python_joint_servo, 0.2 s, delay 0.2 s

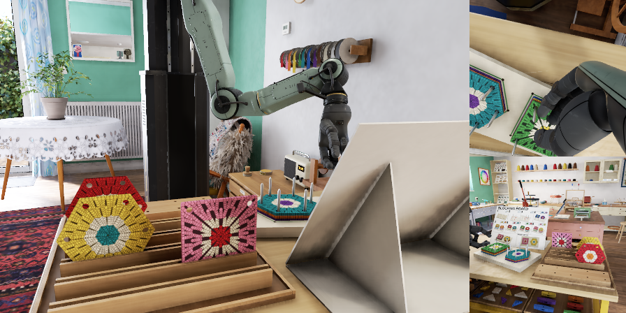R joints -36 12 101 -24 -101 -115, 562 175 131, 74 -49 -45, -34 30 -89, 18, tips 19 38 148, 30 75 150, 8 75 150, -13 49 79. Torso joints 701. Camera 1164 -453 304, -85 48 -20, 49 87 2
arm.servo_j([-0.632, 0.216, 1.758, -0.423, -1.755, -2.011])
arm.gripper.move(0.018)
arm.move_thumb(0.019, 0.038, 0.148)
arm.move_index(0.030, 0.075, 0.150)
arm.move_middle(0.008, 0.075, 0.150)
arm.move_ring(-0.013, 0.049, 0.079)
torso.move(0.701)

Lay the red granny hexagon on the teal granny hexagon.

arm.servo_j([-0.343, 0.171, 1.934, -0.264, -1.826, -1.688])
arm.move_index(0.030, 0.074, 0.150)
arm.move_middle(0.008, 0.074, 0.150)
